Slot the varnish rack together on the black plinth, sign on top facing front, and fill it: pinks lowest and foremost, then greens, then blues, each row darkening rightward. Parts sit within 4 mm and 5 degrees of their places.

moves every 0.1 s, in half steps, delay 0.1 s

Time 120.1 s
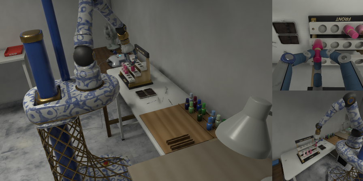C527 R475646650519598505519491598013t500485646i513507646m488507646e428529601

R463546541500500502500
R482550521t500510495i490493494m510494494
R496542506t500511495i488492493m511493493
R500524500t500512494i487491492m513492492
Rt500511495i488492493m511493494
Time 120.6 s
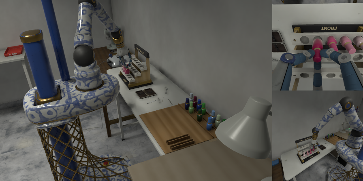C527 R468657658518598505520492598014t500484646i513507646m488507646e427536608

Rm510493494
hold
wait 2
R504504500
R506510500498498500500
R504516502
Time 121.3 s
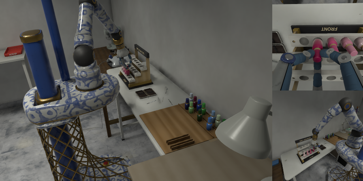C527 R468658658518598505519491598014t500484646i513506646m488507646e428536609

R500516502
R500514500
R500512498
hold
hold
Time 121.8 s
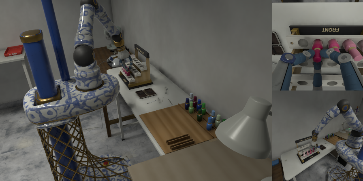C527 R469662658518598504519492598014t500484646i513506646m488507646e428538611

hold
hold
R500504500t500508496i491494495m507494496
R500506500t500503499i497498499m503498499
R500504500t500499500i501500500m500501500
Rt500499500i501501500m499501500
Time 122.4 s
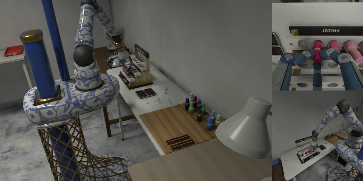C527 R469662658518598504519492598015t500483646i514507646m487507646e429539611

Rt500498500i502501500m499501500
R500498500t500498500i502501500m498501500
R500482500t500494500i506503500m494503500
R502462498t500493500i506504500m493504500
R511440489t500495500e492468469
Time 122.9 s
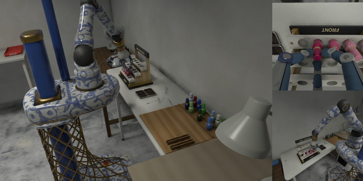C527 R469659658518598505519492598027t500477646i518510646m482510646e428537609

R524430476
R546452455
R567484433500500498500i501501500
R578504424
R578510422500500498500
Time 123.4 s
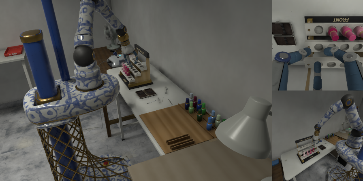C527 R482650645519598505518491598033t500475646i521512646m479512646e434528599

R578512422
R578512422500500498500
R578510422
R578512422500500498500
R578512422500500496500
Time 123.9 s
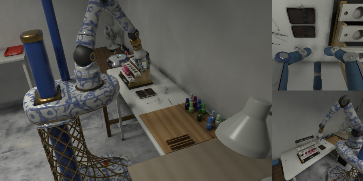C527 R503653624520598506518490598034t500475646i522512646m479512646e450527592

R578512422
R578512422500502498500
R578512422502502498500
R578510422502500498500e555512458
R578510424500500496500e553514458
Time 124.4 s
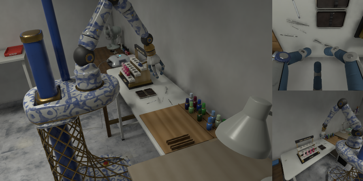C527 R524656603521597507518489598034t500475646i522512646m479512646e466529580

R576512424500500496500e556518452
R578512422e554520448
R578512420
R578510422500500498500
R576510424502500496500
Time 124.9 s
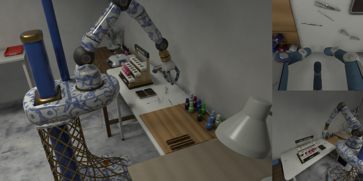C527 R546659583523597507518488598034t500475646i522512646m479512646e481536567

R576512422
R576512422
R574512425500502496500
R567510433
R557510442
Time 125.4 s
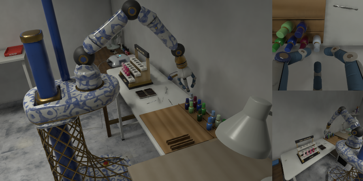C527 R566663563525597509518487597034t500475646i522512646m479512646e492545553

R537516461500500498500
R520522479
R509516493
hold
hold
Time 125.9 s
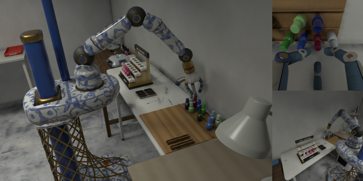C527 R571666557525596509518486597034t500475646i522512646m479512646e496551549

hold
hold
R496518500t500502500i498499500m502499500
R492534499t500504500i496498500m504498500
R492538499t500504500
R496532500t500504500i496498500m504498500
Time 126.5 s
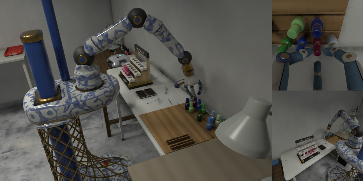C527 R570672557525596509518486597027t500479646i519511646m481511647e497553548

R500518500t500504500i496498500m504498500
R500506498t500504500i496498500m504498500
Rt500504500i496498500m504497500
Rt500504500i496497500m504497500
R500496500t500500501i496497500m500499500
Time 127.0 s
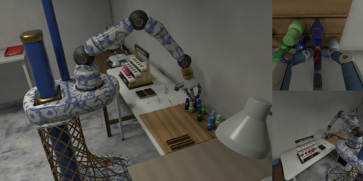C527 R570674557525596509518486597017t500484647i514508647m486509647e498555548

R500480500t500501500i499500500m502499499
R500460500t500505498i495497497m507496497
R498434502t500510495i490495494m512493494
R494412506t500510495i489494493m513493493e465446513
R476408522t500510495i489493493m512493493
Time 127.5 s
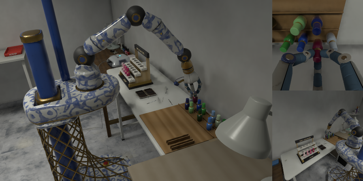C527 R570661557526596509518486597014t500485646i512507646m487508647e493546549

R459416541t500511495i487492493m514492492
R439442558500500502500t500512494i486492492m515491491
R424470570500500504500t500513493i485491491m515490491
R418488578
R418496578498498504500
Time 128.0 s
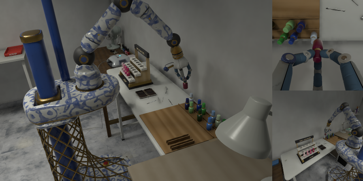C527 R553648573525596508518487597013t500485646i512507646m488508646e479532559

R418498578
R418498578500500504500
R416498578t500510495i488493493m512491493
R418498578500500504500t500512495i486492492m514490492
R418498578t500509496i490494494m510493494
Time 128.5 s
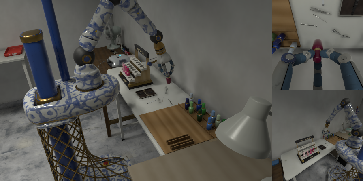C527 R530648593523597507518488598013t500485646i512507646m487507646e466525571

R418496578500500504500
R418496578500500504500
R418498576
R418498576500500504500i490494495e446496544
R418496578e447498542
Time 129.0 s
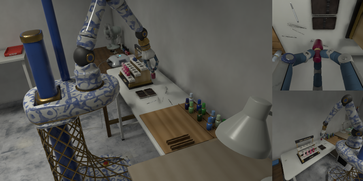C527 R508647614521598507519489598014t500485646i512507646m487507646e452523582

R416498578498498504500
R416498576
R418498578500500502500
R418498576
R418498576500500504500
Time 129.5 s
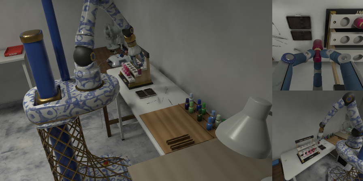C527 R486646634519598505519491598014t500485646i512507646m487508646e438523591

R422502572
R439524558
R459546539
R481550519t500510495i489493494m510492494
R494542504t500511494i488492493m512491493
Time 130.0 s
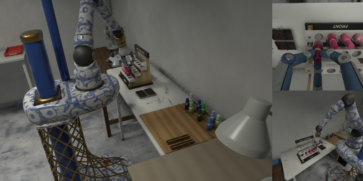C527 R472654647518598505519492598014t500485646i512507646m487507646e432529601

R500524498t500513493i486491491m514491492
Rt500511494i488492493m512492493
R500500500500500502500t500509496i491493495m510493495
hold
hold
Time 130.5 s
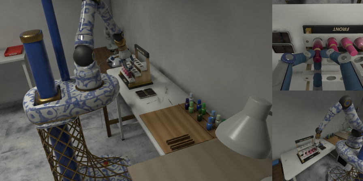C527 R472657647517598505519492598014t500484646i512507646m487507646e434531603

R502504500
R502510502
R502516502498498498500
R500516500
R500514500500500500500
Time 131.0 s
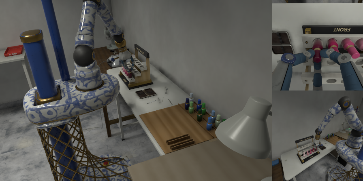C527 R472660648518598504518493598014t500484646i513507646m487507646e434533605

R500512500
hold
hold
hold
hold
R500502500t500505498i495497498m505496498
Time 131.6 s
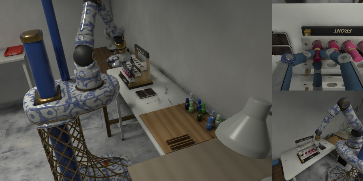C527 R472662648517598504518492598014t500484646i513507646m487507646e434534606

R500506500t500499500i499500500m501500500
Ri501500500m499500500
Rt500498500i502501500m499501500
Rt500498500m498501500
R500498498t500497500i503501500m498501500
R500482498t500493500i507504500m493504500
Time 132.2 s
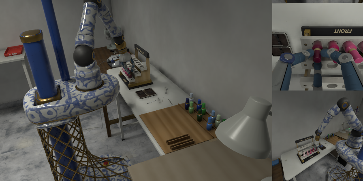C527 R472663648518598504518492598019t500481647i515508646m485509647e435534606

R502464496t500494500
R517450483
R537448463
R557468442500500498500i501501500
R570492427
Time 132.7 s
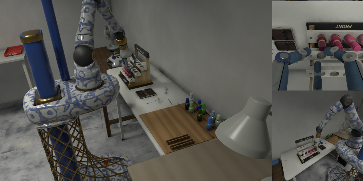C527 R477652642518598505518492598033t500475647i521512647m479512647e437527597

R576506420
R579508418500500498500
R577508418
R575508417
R575506417500500498500
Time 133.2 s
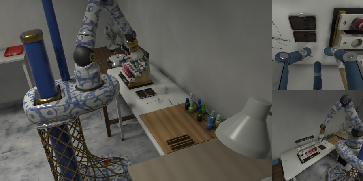C527 R496654623519598505518491598034t500475647i522512647m479512647e449525590

R575506417
R575506415500500498500
R573508415500502498500
R573508415
R573508415500500496500e546512451
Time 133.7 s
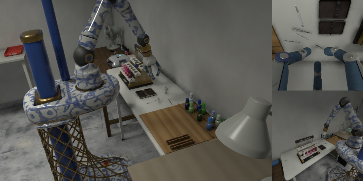C527 R517656599520598506519490598034t500475647i522512647m479512647e467527574

R571506413e544512449
R569506413e544514443
R569508413e545518439
R569508413500500498500e541522437
R567506411e537522437
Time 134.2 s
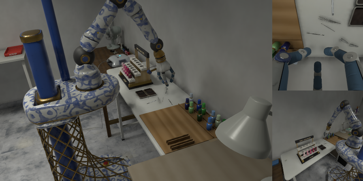C527 R537658576521598506518490598034t500475647i522512647m479512647e479531558

R567506411502500496500e535526438
R567508411e533528440
R567508411e531532440
R565506411500502498500e529536440
R565506409
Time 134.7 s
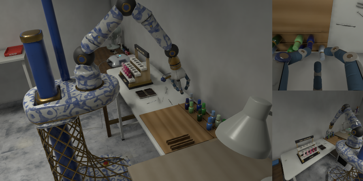C527 R555660552522597508518488598034t500475647i522512647m479512647e487539541

R563508411500500496500
R563508409
R561508408
R561508408
R561508408500502496500
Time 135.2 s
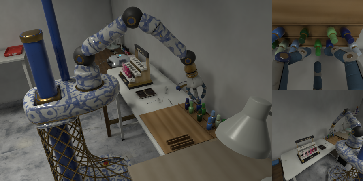C527 R572662528523597508518487598034t500475647i522512647m479512647e494553527

R559506410
R552506420500500496500
R543508433
R530514454
R518522475
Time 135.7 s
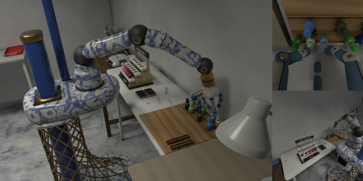C527 R586664507525596509518486597034t500475647i522512647m479512647e499571517

R507516490
hold
R500498500
hold
R502504500t500503500i498499500m503498500
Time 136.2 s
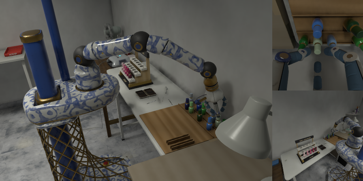C527 R588667505526596509518486598034t500475647i522512647m479512647e499573517

R504516502t500505500i496498500m505497500
R508530503t500505500i496498500
R506534502t500505500i496498500m505497500
R502528500t500505500i496498500m505497500
R500514500t500505500i496498500m505497500
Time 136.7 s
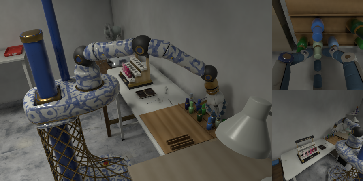C527 R589673506525596509518487598022t500481647i517510647m484509647e501579517

Rt500505500i496498500m506497499
Rt500505500i496497500m503498499
R500500500t500502499i497498499m504497498
R500498500t500505497i492496496m508495495
R500482500t500509494i487493492m514491491
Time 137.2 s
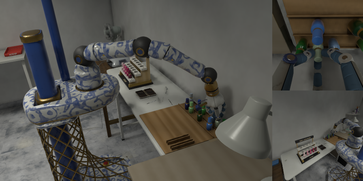C527 R589674506526596509518487598016t500485647i515509647m487508647e501580517

R500460500t500509495i489493493m513493493
R498434502m512494494
R496414506
R482406521i489494494m511494494
R467410540
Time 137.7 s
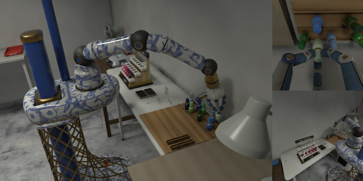C527 R588659506526596508518487598014t500485646i514508646m488507646e497565519

R449432560t500510495i487493493m512493493
R436456573500500502500t500511495i485492492m514492492
R430474581500500504500t500513494i484491491m515491491
R427480585
R427484587t500512494
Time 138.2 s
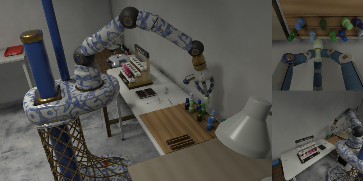C527 R573645524526596508518487598013t500486646i514508646m488507646e486541528

R427486585
R427486585500500504500
R427484585
R427484585500498504500
R427484585
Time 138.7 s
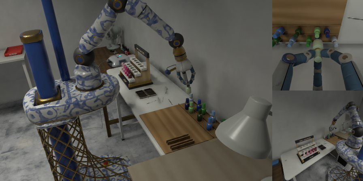C527 R553641546524597507518488598013t500486646i514508646m488507646e474527540

R429486585502500504500
R427486585
R427484583500500504500
R427484583
R429484585
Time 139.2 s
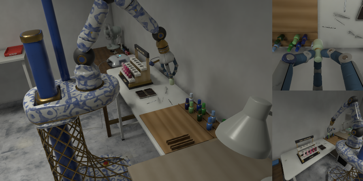C527 R533637568523597507518489598013t500486646i514508646m488507646e461519551

R429484585500500504500
R427484583
R427486583t500511495i485492492m513492493
R427486585t500508496i488494494m510494495
R427484585500500504500
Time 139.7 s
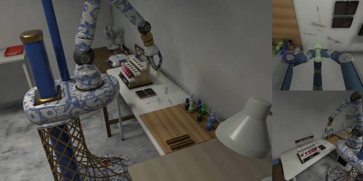C527 R514633591521597506519490598013t500486646i514508646m488507646e448515559

R427484585
R429486585t500509496i488493493m511493494
R431486585502498502500i489493494
R435486587502498504500m511494495
R439488592i488493493m511494494
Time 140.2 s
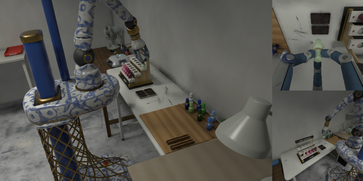C527 R494629613520598506518490598014t500486646i514508646m488507646e442514564

R442492596500500502500
R444494598
R450494600i489494494
R454494601502500502500
R458496603i488493493e505524563
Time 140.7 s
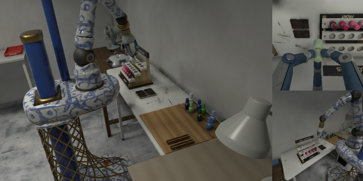C527 R480627639519598505519491598014t500486646i514508646m488507646e444518577

R462498603i488493494m510494495e503530566
R464500606t500510495i487492493m512493494
R466500606t500511494i485492491m513492492
R466500604502500502500t500513493i484491490m515491491
R468504604
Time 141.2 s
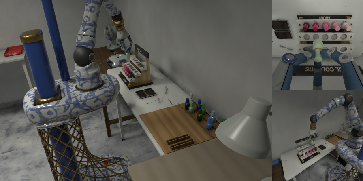C527 R469627667518598505519492598013t500486646i514508646m488507646e445528595

R474514602t500512494
R487540589
R502564572
R515574545
R522572524
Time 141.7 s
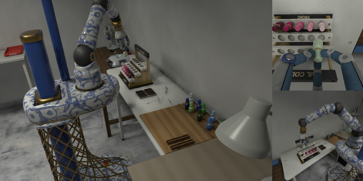C527 R465637691517598504519492598013t500486646i514508646m488507646e446546613

R521558510
R518542503
R510522501t500510495i486492492m512493493
R504508498500500500500t500508496i489493494m510494495
hold
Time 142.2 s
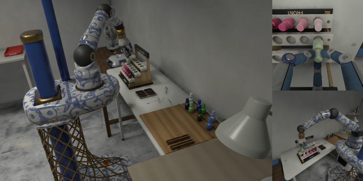C527 R469648693517598505519492598013t500486646i514508646m488507646e448552617

hold
Rm510495495
R500498500
R498500500
R496506500
R496512500500498498500
